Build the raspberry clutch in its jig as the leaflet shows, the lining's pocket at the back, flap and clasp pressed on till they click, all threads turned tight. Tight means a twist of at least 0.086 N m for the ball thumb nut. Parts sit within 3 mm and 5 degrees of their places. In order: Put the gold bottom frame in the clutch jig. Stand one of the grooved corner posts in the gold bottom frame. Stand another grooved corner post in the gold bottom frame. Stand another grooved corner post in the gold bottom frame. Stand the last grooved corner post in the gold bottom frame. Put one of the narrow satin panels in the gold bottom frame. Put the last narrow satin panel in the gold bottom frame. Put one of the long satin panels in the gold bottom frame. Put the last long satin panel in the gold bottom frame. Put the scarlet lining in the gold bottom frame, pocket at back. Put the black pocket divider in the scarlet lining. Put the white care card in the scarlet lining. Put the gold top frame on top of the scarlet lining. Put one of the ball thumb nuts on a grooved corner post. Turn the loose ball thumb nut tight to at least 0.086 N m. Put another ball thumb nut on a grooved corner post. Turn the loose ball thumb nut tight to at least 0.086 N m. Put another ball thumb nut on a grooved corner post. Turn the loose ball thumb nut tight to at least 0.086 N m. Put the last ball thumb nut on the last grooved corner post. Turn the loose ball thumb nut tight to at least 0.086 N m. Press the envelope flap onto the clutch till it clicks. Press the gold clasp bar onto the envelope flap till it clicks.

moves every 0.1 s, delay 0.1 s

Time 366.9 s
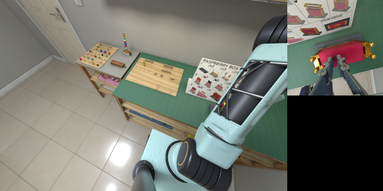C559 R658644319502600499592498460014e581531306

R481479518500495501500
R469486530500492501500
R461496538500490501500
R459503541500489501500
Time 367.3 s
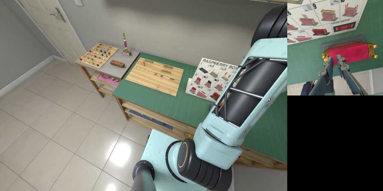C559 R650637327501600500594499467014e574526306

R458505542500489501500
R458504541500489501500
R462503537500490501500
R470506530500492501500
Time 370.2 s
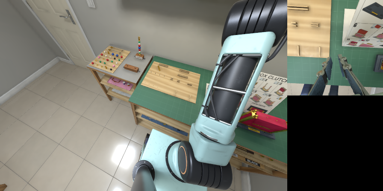C559 R624641353500600500600500491022e561527311

B500540500
B500540500
B499539500
B499539501
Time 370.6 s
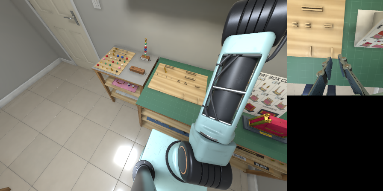C559 R624641353500600500600500491022e562527310

B500538501
B500537500
B500536500
B500534500
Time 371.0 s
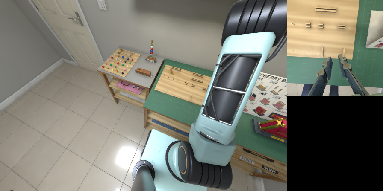C559 R624641353500600500600500491022e561527310

B500533500
B500531500
B500530500
B500528500
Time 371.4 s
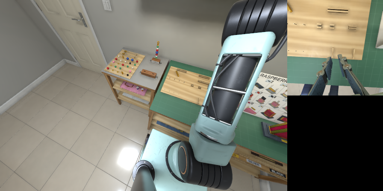C559 R624641353500600500600500491022e561527311

B500525500
B500522500
B500519500
B500516501
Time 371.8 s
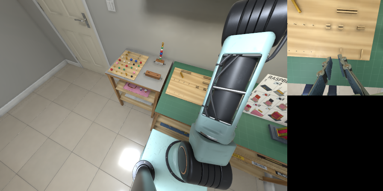C559 R624641353500600500600500491022e561527311

B500514501
B500511500
B500508500
B500505500
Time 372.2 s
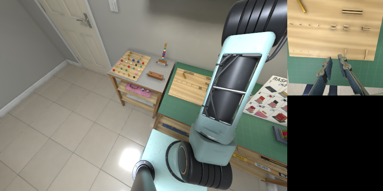C559 R624641353500600500600500491022e560527311

hold
hold
R500501501
R498503510501499500500
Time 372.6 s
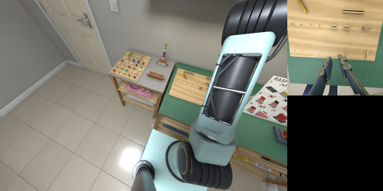C559 R624641353500600500600500491022e559527311

R495507521501498500500
R491512536502497500500
R488516549503496500500
R486518557504495500500
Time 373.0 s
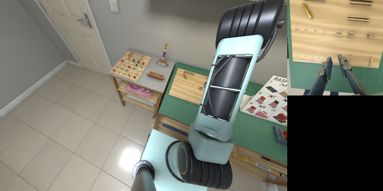C559 R621645365500600502600500494022e560531315

R485520560505495500500
R486520560505495500500
R486519560505495500500
R486519560505495500500
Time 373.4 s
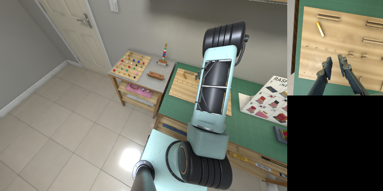C559 R614654391499600507600501502022e561544325

R486520559505495500500
R487521558506495499500
R488521550505496499500
R493521531504498500500
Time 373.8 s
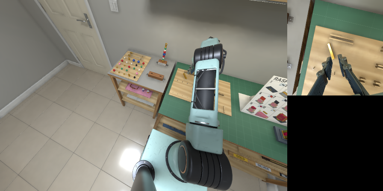C559 R608663415499599513600500510022e565565333

R499521512
R501512502
R500504500
R500500501
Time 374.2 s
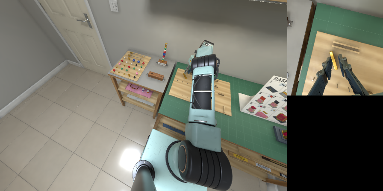C559 R607670420498599515599500511022e568576335

hold
hold
R496501495497498499500
R493502491494497499500
R494507494
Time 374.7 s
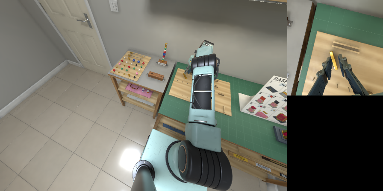C559 R606670420498599514599500512022e567576335

R498512498
R500514500
R500513500
R500510500
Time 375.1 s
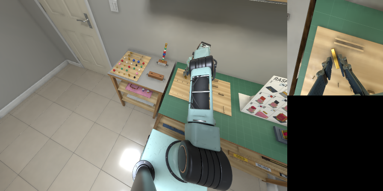C559 R605674418499599510599500513022e567579336

R500505500
R500502500
hold
R500500500500500500478
